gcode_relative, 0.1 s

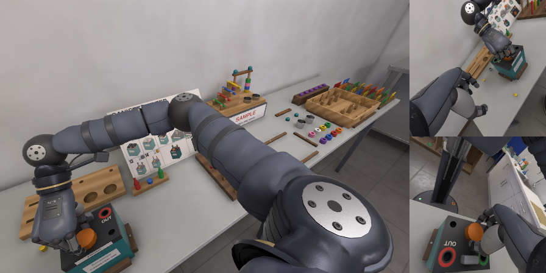R 443 -5 173, 0 0 -100, -85 53 0, 24, tips 13 19 124, 17 73 125, 6 43 69, -10 40 61, -21 39 55. L 420 201 292, 0 0 -100, -76 65 0, 28, tips 15 -17 124, 15 -77 125, 7 -44 74, -10 -40 66, -21 -39 59. Base. Head -49 39. Camera 107 -63 629, 51 -58 -63, -75 -66 0

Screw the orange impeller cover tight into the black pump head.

T1 G91 G1 X0.7 Y0.7 Z-0.3 A-0.1 B0.0 C-10.2 S8.9
T2 G91 G1 X0.0 Y0.0 Z0.0 A0.0 B0.0 C0.0 S28.3
